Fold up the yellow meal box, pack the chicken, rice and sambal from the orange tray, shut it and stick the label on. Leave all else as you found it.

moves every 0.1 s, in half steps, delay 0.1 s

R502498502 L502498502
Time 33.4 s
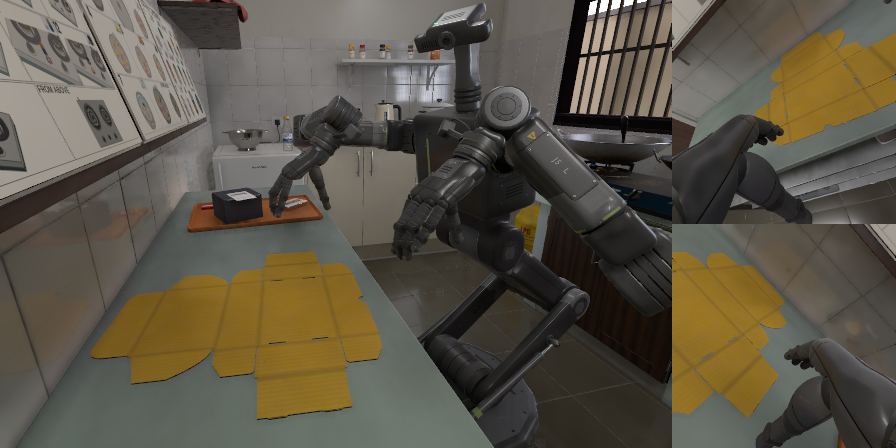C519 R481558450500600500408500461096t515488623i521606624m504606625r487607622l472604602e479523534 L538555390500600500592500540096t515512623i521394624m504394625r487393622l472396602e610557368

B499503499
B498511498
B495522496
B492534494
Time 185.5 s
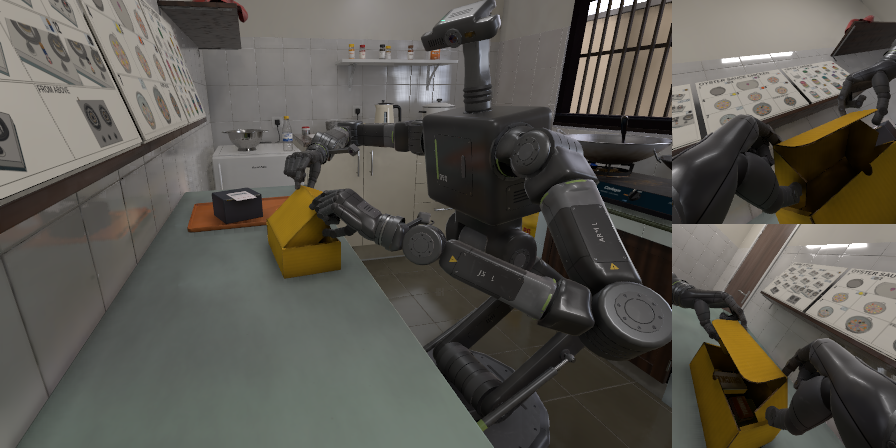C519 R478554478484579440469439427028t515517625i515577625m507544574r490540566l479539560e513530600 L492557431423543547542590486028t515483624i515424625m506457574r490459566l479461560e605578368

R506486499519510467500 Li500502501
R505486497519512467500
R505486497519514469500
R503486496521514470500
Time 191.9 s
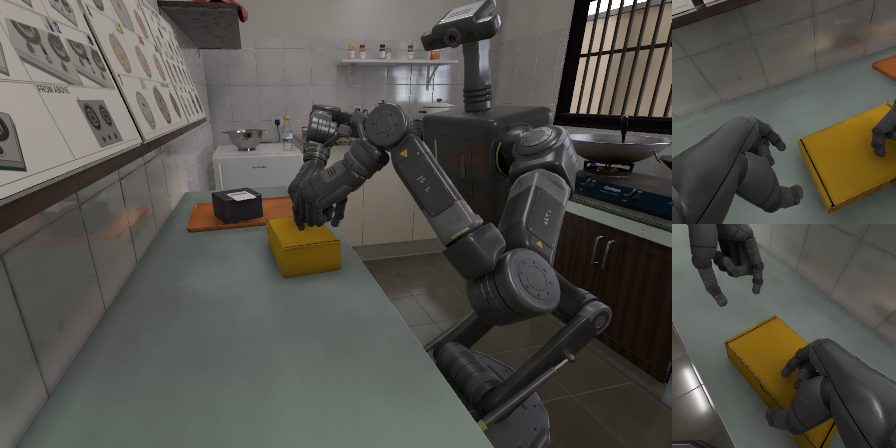C519 R489566459531593480428509431028t515516625i515576625m506544574r490540566l479539560e491516565 L491555418488593536595500532032t515486625i515420625m506457574r490459566l479461560e564565371

R502500500500500500500
hold
R502496502t500498500i499502501 L502500502498502500500t500497500i500503500
R498482512i499503501 L496498509494512501500t500495500i500505500
R493464523i500503501 L492496519488522500500
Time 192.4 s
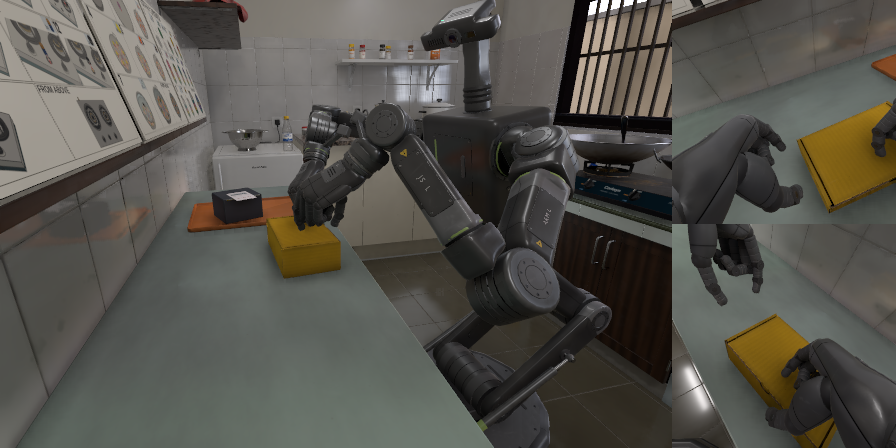C519 R489566459531593480428509431029t515516625i515577625m506544574r490540566l479539560e491516565 L491555418489593535595500531031t515485625i515421625m506457574r490459566l479461560e564565371

R490452529 L491494525484528499500t500495500i500505500
R487452532502496500500t500504500i500496500 L491494525484528499500t500495500i500505500
R475464534505484503500t500506500i500494500 L491494525484528501500i500505500
R465482534509472506500t500502500i500497500 L491496523484528501500t500495500i500505500
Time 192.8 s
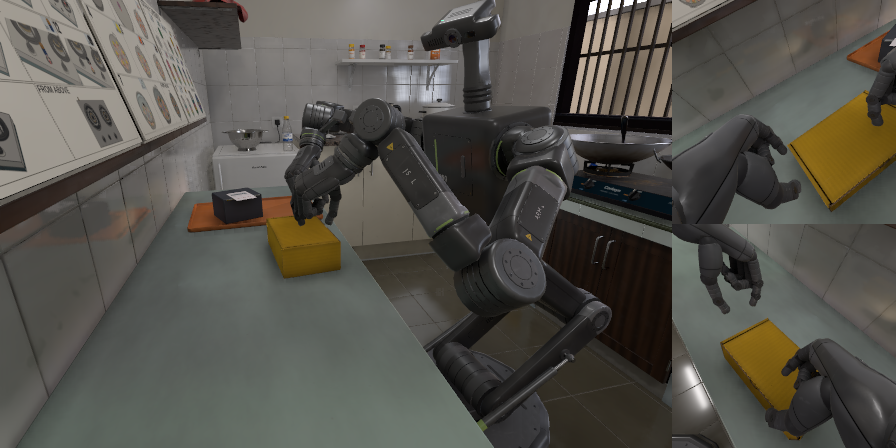C519 R486557465531593481430509430029t515516625i515577626m506544574r490540566l479539560e493513570 L489554422495596526599502512022t515479625i515428625m506457574r490459566l479461560e559562372

R458490534511464508500t501506499i501494499r500500499l500500499e503500507 L491496523484530499500t500495500i500505500
R458490536513462509500t500502500i500498500r499500500l500499500 L491496523484530499500t500495500i500505500
R460488537512462511500t500504499i500494499l500500499 L491494525484528499500t500495500i500505500
R462490535512462511500t499500500i499500500r500500501l500500501 L493494523484526499500t500494500i500505500
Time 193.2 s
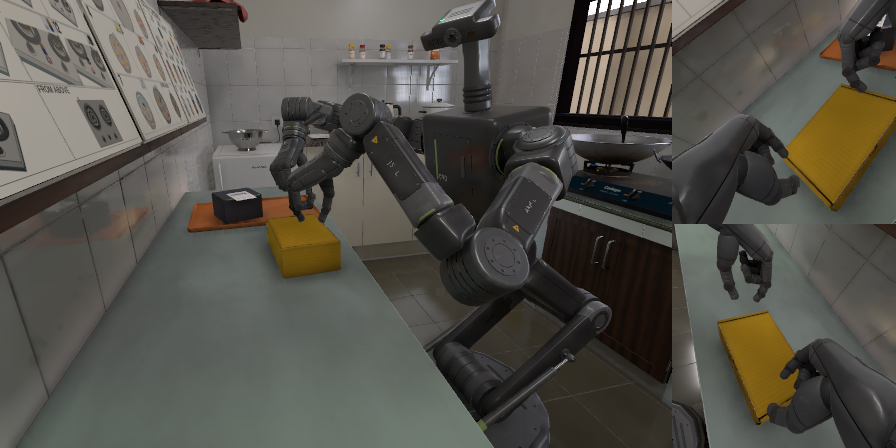C519 R477555473529596496449512415021t515521624i515572626m506544574r490540565l479539560e494513572 L487554426500599515600501490013t515473625i515433625m506457574r490459566l479461560e554559375

R461490533512462511500t500499500l500501500 L497496516490516500500t500495500i500505500
R459490532513462509500t500499500l500500501 L499498504496506501500t500494500i500505500
R459490532513462509500i500501500l500500499 Lt500494500i501505500
R461490533512462511500 Li501505500
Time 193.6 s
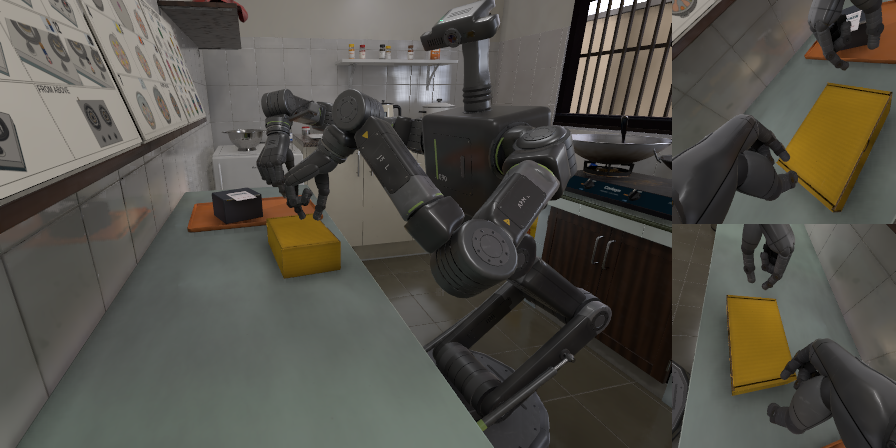C519 R468553481522597511472517405022t515521624i515572625m506544574r490540566l479539560e493514569 L486554429502600508598500480004t515467625i515439626m506457574r490459566l479461560e551556376

R461490533512462511500 Lt500495499i500504499l500500499
R461488533512462511500 Lt501489496i502511496m500500498r500500498l500500498
R461488531513462509500l500500501 Lt500499500i500501500m499500500r500501500l501500500
R461488531513462509500e493488472 Lm500500501
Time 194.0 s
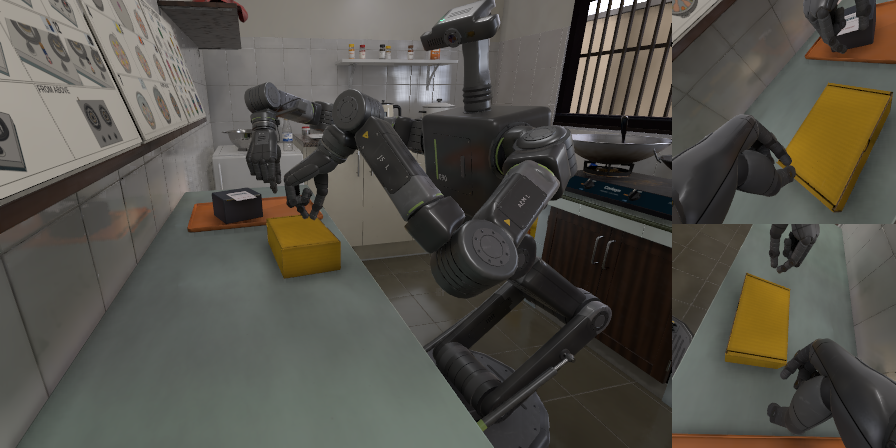C519 R459551488510597524497524403022t515521624i515572625m506544574r490540566l478539559e491514565 L486554429502600508598500481000t515459623i517447624m506457573r490460565l478461559e551556376

R463490531512462511500e495486474 Lr500500501
R463490533512462511500e493488472 Lt500502500
R463488531512462511500
R463490531513464509500
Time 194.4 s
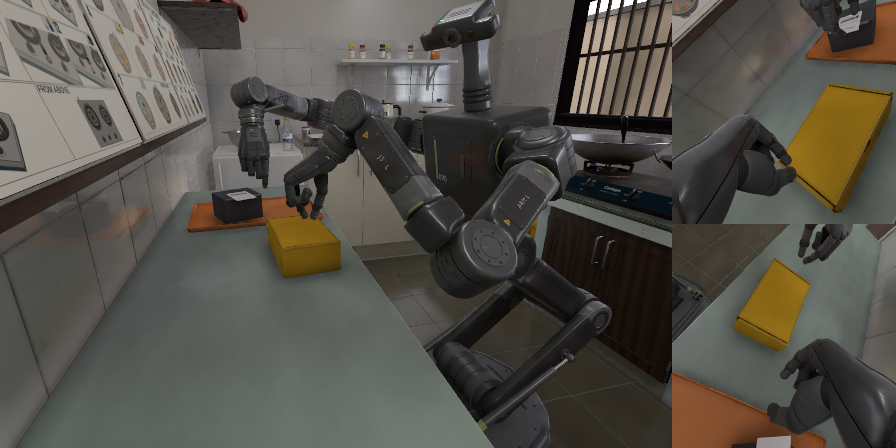C519 R450549495497595532521532408022t515521624i515572625m506544574r490540566l478539560e490512560 L486554429502600508598500481000t515462624i516444625m506457575r490460566l479461560e551556376

R461488529512462511500
R463490529512462511500
R468494528512464511500
R470504527513466509500
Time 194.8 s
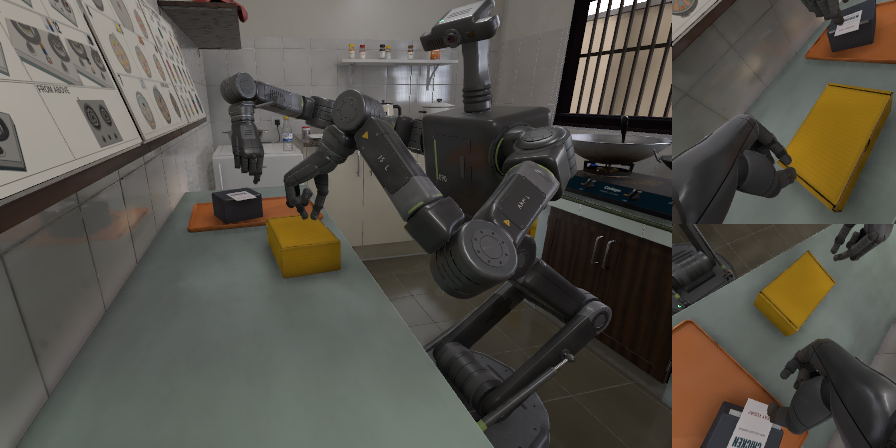C519 R442548501481591537542542420022t515521624i515572625m506544574r490540566l478539560e489510555 L486554429502600508598500481000t515463624i516444625m506457575r490460566l479461560e551556376

R477526522509476506500
R484542519
R491532513
hold
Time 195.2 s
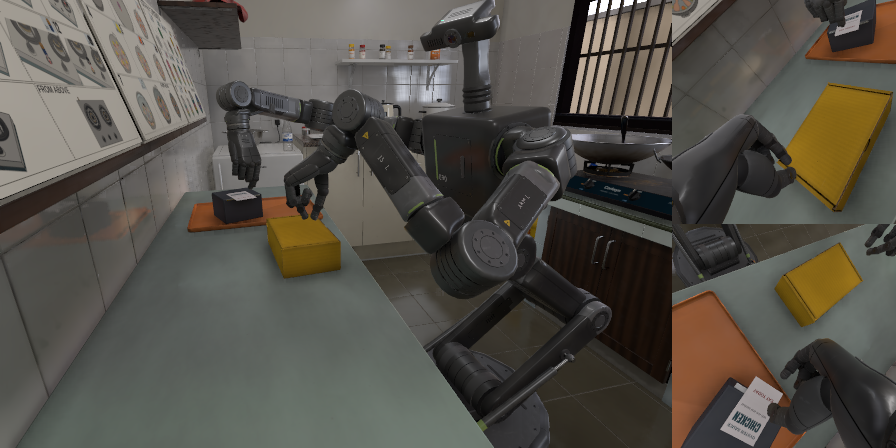C519 R436554506473588538551547428022t515521624i515572625m506544574r490540566l478539560e489512554 L486554429502600508598500481000t515463624i516444625m506457575r490460566l479461560e551556376

hold
R504498499
hold
hold
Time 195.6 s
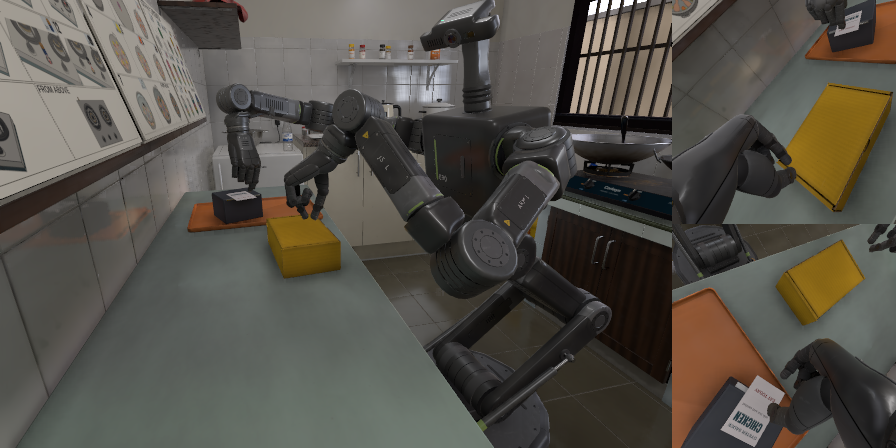C519 R436554506473588538551547428022t515521624i515572625m506544574r490540566l478539560e489513554 L486554429502600508598500481000t515463624i516444625m506457575r490460566l479461560e551556376

hold
Re502492498
hold
hold
hold
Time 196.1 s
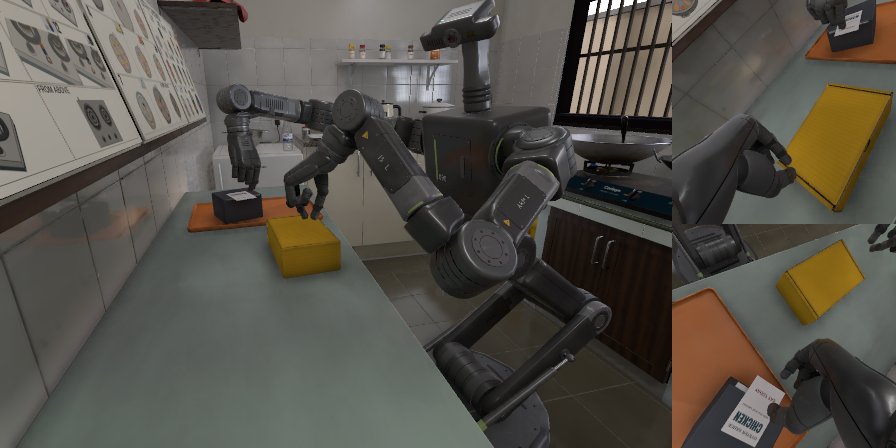C519 R436554506473588538551547428022t515521624i515572625m506544574r490540566l478539560e489512554 L486554429502600508598500481000t515463624i516444625m506457575r490460566l479461560e551556376

R502518502
R499538504
R496548507
R494542511
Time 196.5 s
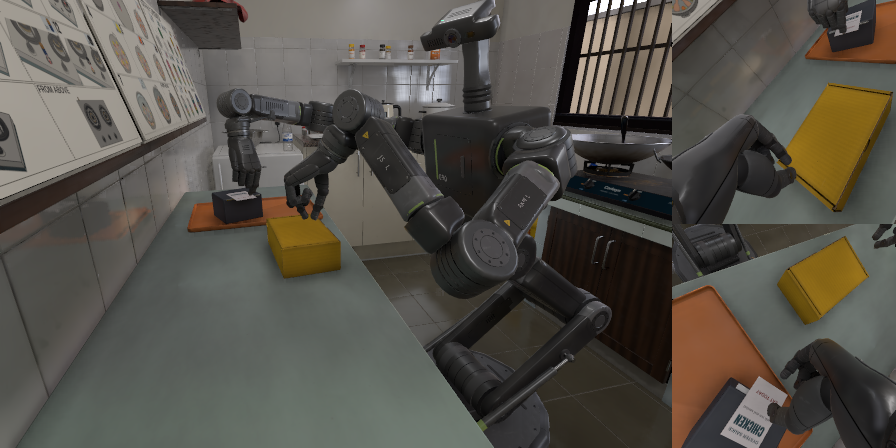C519 R436558506473588538551547428022t515521624i515572625m506544574r490540566l478539560e489514555 L486554429502600508598500481000t515463624i516444625m506457575r490460566l479461560e551556376

R490526516
R487510522
R487500524
R487498522t500502500i500497500
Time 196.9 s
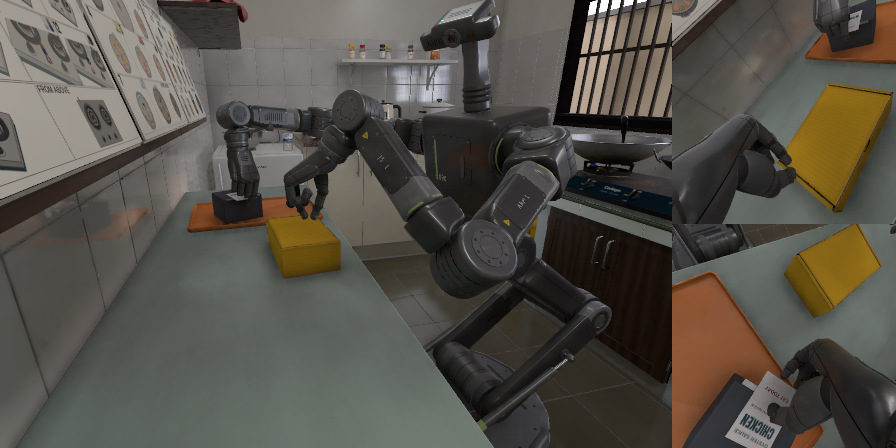C519 R434565509473588538551547428022t515521624i515572625m506544574r490540566l478539560e488517556 L486554429502600508598500481000t515463624i516444625m506457575r490460566l479461560e551556376

R494490511t500504500i500495500
R500486502t500504500i500495500
R505488495t500504500i500495500
R507492493t500503500i500495500
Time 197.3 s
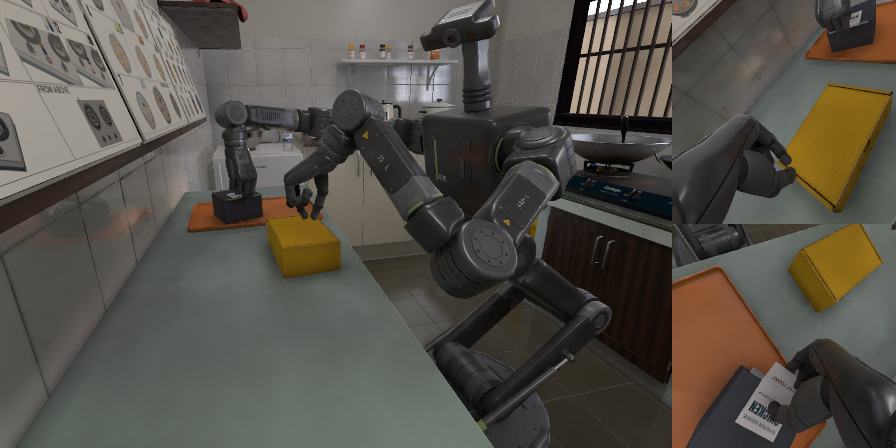C519 R432564512473588538551547428017t515524624i515569626m506544574r490540566l478539560e488517556 L486554429502600508598500481000t515463624i516444625m506457575r490460566l479461560e551556376

R507494493t500503500i500495500
R506494493t500503500i500495500
R505496495t500504500i500494500
R505496495t500504500i500494500
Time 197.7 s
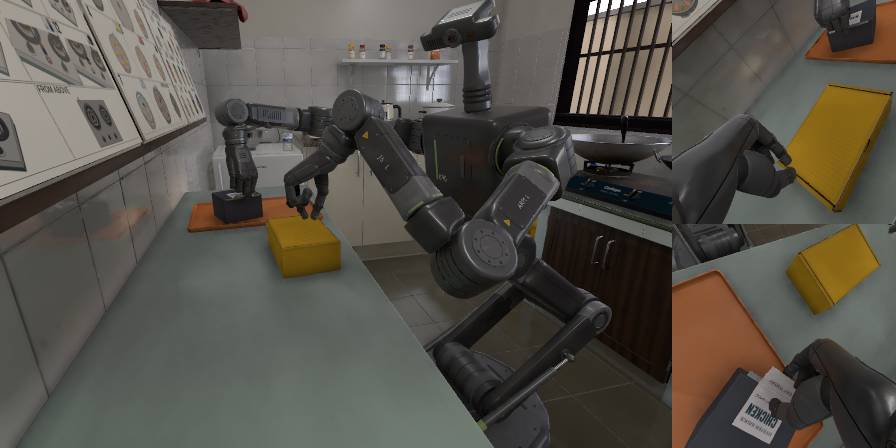C519 R433563511473588538551547428011t515528624i516563626m506544574r490540566l478539560e488517556 L486554429502600508598500481000t515463624i516444625m506457575r490460566l479461560e551556376

R507496497t500504500i501494500
R507494495t500504500i501494500
R505494497t500504500i501494500
R505494497t500504500i501494499
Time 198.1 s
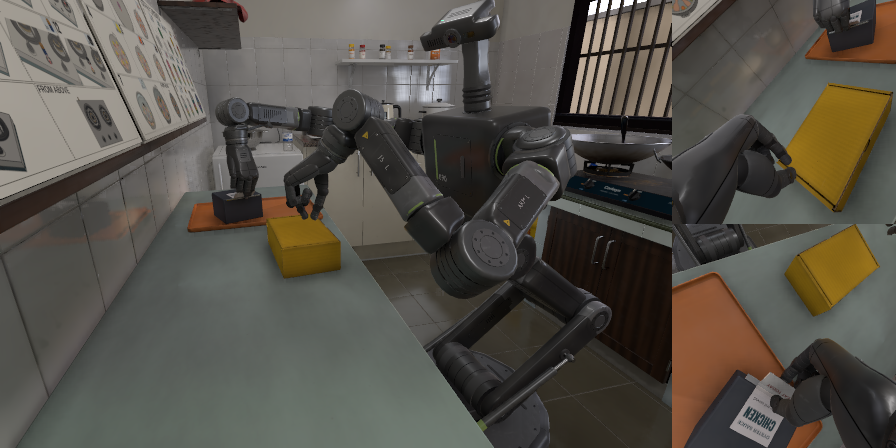C519 R433562510473588538551547428003t515532624i516556626m506544574r490540566l478539560e488517556 L486554429502600508598500481000t515463624i516444625m506457575r490460566l479461560e551556376

R505496497t499504500i500496499
Rt500504500
Rt500504500
R502494498t500501500
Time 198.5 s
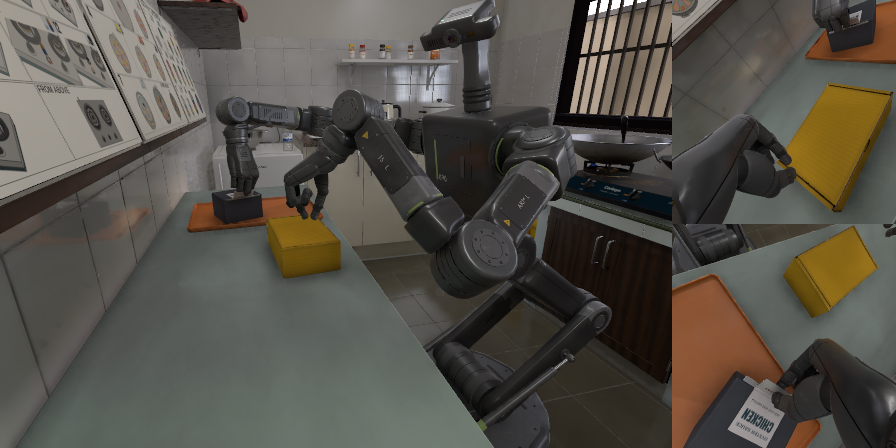C519 R434562509473588538551547428000t515537624i517551625m506544574r490540566l478539560e488516556 L486554429502600508598500481000t515463624i516444625m506457575r490460566l479461560e551556376

R500482502t501504499i501496499r500500499l501500499
R496466507t501508497i502491497m500500497r500500497l501500497
R494456511t501511496i502489496e502476490
R493450513m500500497r500500497e501472486
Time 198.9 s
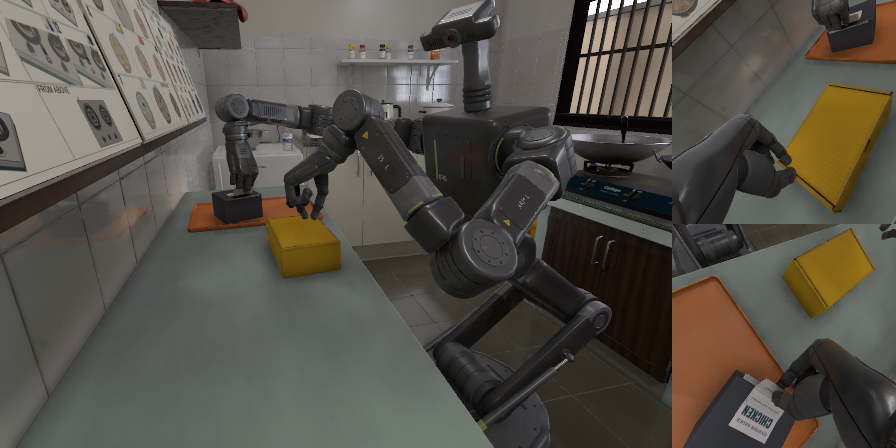C519 R433559510473588538551547428000t515538624i517551625m506544573r490540565l479539559e488515555 L486554429502600508598500481000t515463624i516444625m506457575r490460566l479461560e551556376

R492442517i501489496m500500497r500500497l501500497e501474484
R490434518t501510497m501500497r500500497e502468478
R495438513502506500500m501500497r500500497e504470478
R504450503502516500500m500500497r500500497l500500498
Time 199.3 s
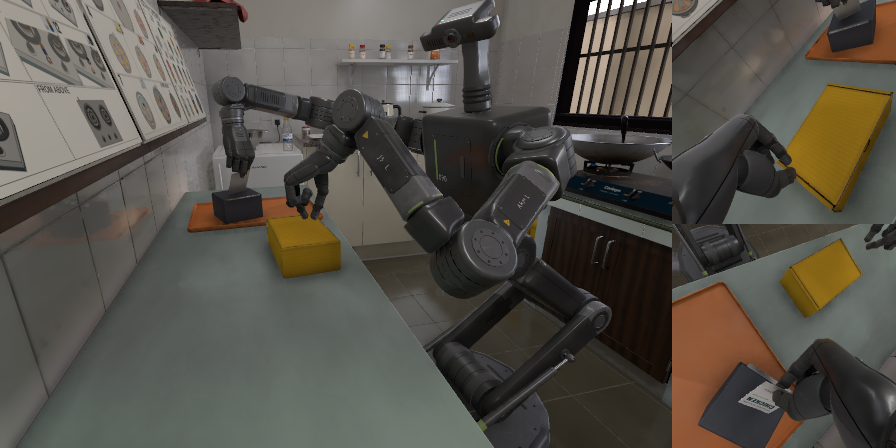C519 R431548513473588538551547428000t515539624i517549625m506544569r490540562l479539555e489509553 L486554429502600508598500481000t515463624i516444625m506457575r490460566l479461560e551556376

R510468492502528498500t502511496m500500497l500500498
R511484486504536499500
R514494482504540499500i502491496m500500497r500501498l500501498
R517498479504540501500
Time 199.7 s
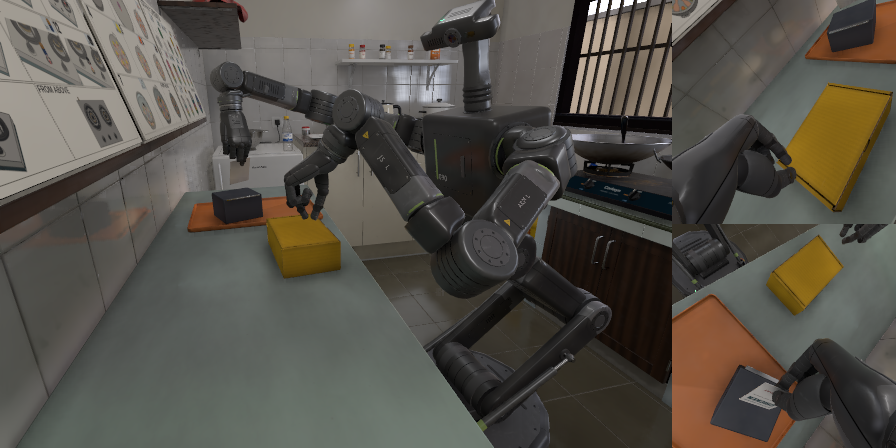C519 R432541512481588544538548421000t515538624i517549625m506544566r491540559l479539553e490506550 L486554429502600508598500481000t515463624i516444625m506457575r490460566l479461560e551556376

R519500477504540499500
R521500478504540499500m500501499r499501499l500501499
R521500478504540499500
R519500479504538501500e501494496
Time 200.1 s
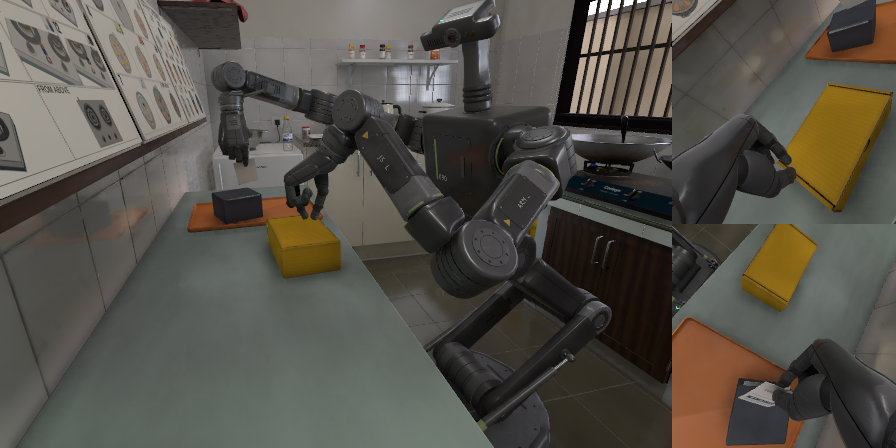C519 R436541508495586550514550415000t515539624i518550625m506544563r491541557l479541552e490505549 L486554429502600508598500481000t515463624i516444625m506457575r490460566l479461560e551556376

R513498486502524500500r500502499e503490496
R507498495500510500500e499498496
Re498504498
hold
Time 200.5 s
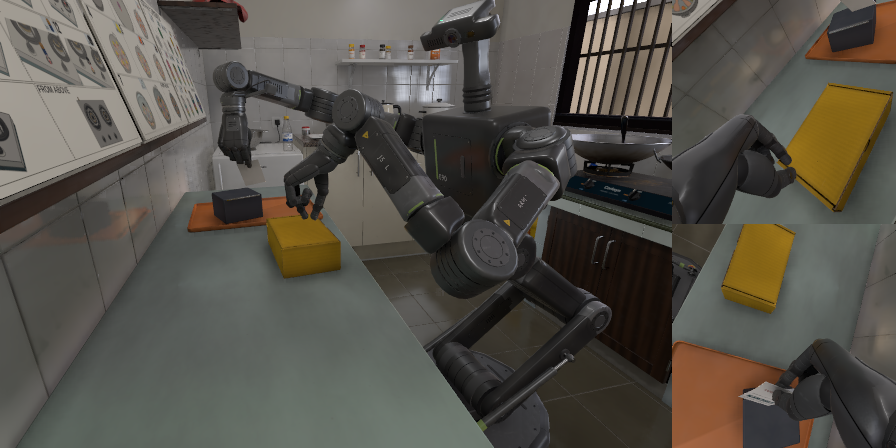C519 R439541505504585552499552415000t515539624i518550625m506545563r490542556l478541551e490504549 L486554429502600508598500481000t515463624i516444625m506457575r490460566l479461560e551556376

hold
hold
hold
R504496501
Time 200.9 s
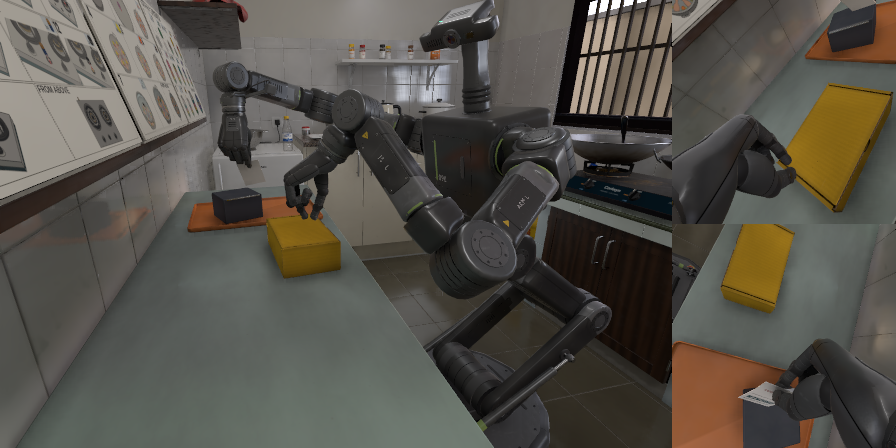C519 R439541505505585552499552415000t515539624i518550625m506545563r490543556l478541551e490505550 L486554429502600508598500481000t515463624i516444625m506457575r490460566l479461560e551556376

hold
R502496500
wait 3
R510498492502516500500
R516500483502532498500
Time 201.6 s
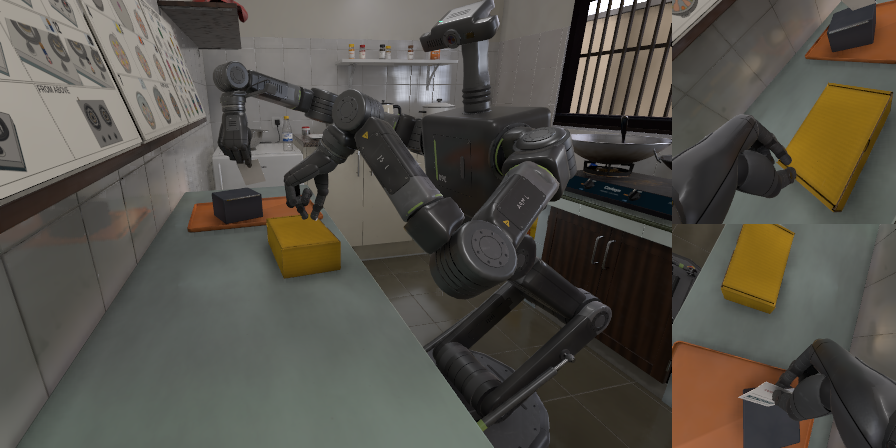C519 R439541505505585552499552415000t515539624i518550625m506545563r490543556l478541551e490505550 L486554429502600508598500481000t515463624i516444625m506457575r490460566l479461560e551556376

R521500478504540499500
R521500478504540499500
R521500480504540499500e501494494
R520500482504540499500e503488495
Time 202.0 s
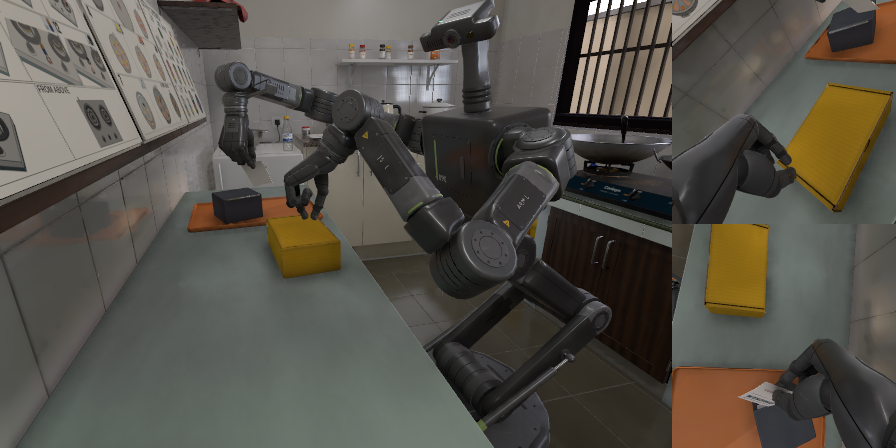C519 R442541501518584551478554419000t515539624i518550625m506545563r490543556l478541551e490504549 L486554429502600508598500481000t515463624i516444625m506457575r490460566l479461560e551556376

R520500482504542499500
R521500480502540500500t503510497l500501500
R521502480502540500500
R518500481504540499500
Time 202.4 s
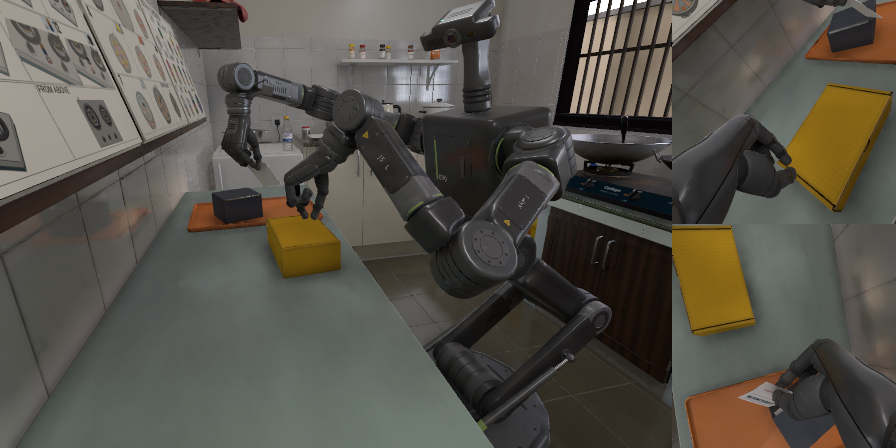C519 R447541497533582546456557430000t516539624i518550625m506545563r490543556l478541551e490502549 L486554429502600508598500481000t515463624i516444625m506457575r490460566l479461560e551556376

R520500482503542496500
R520500482501540496500
R520500484501540496500
R522500484501540496500
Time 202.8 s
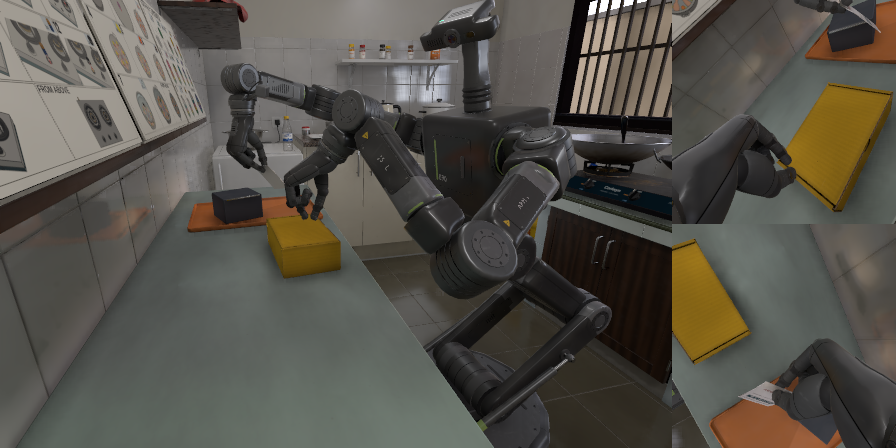C519 R451542492547581536439559447000t516539624i518550625m506545563r490543556l478542551e490502548 L486554428502600508598500481000t515463624i516444625m506457575r490460566l479461560e551556376

R522500482499540496500e501494504
R522498482498542498500
R522498484501542496500
R522502484501540496500
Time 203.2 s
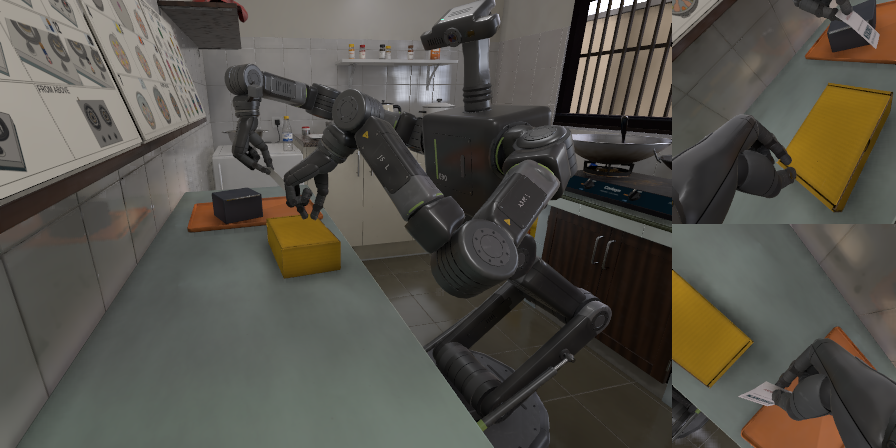C519 R455542488557580520428560467000t516539624i518550625m506545563r490543556l478542551e491501549 L486554429502600508598500481000t515463624i516444625m506457575r490460566l479461560e551556376

R522502484499540496500
R522500484499540496500
R522500484499540496500e503494505
R524500484499540496500e505490507
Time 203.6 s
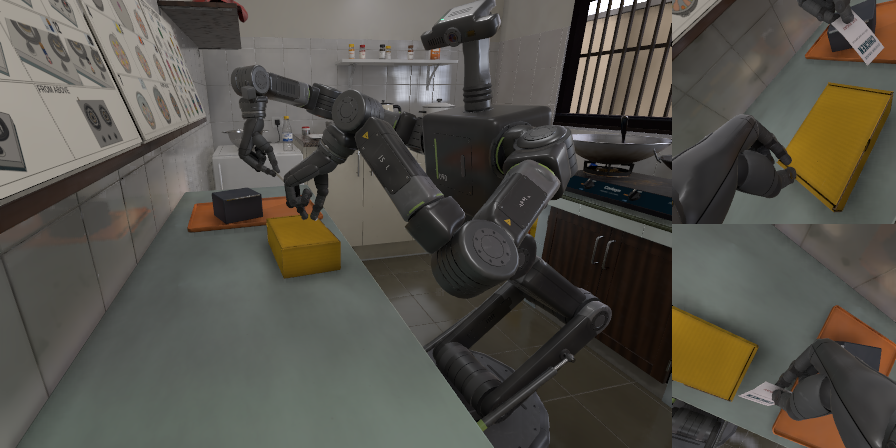C519 R460543484563578503423563489000t516539624i518550625m506545563r490543556l478542551e491501551 L486554428502600508598500481000t515463624i516444625m506457575r490460566l479461560e551556376

R524500484501540496500
R524498482499540496500
R524500482499540496500
R524500482499542496500
